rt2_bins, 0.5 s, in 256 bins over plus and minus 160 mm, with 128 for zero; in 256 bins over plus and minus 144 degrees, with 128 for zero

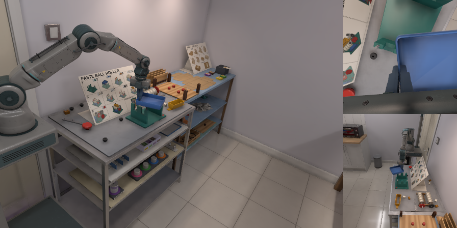R 673 -160 189, -1 2 -100, 40 -92 -2, 2. Base. Camera -297 -1006 804, 74 46 -48, 58 -81 12

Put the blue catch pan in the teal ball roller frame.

0 187 145 118 128 128 110 248 128 128 128
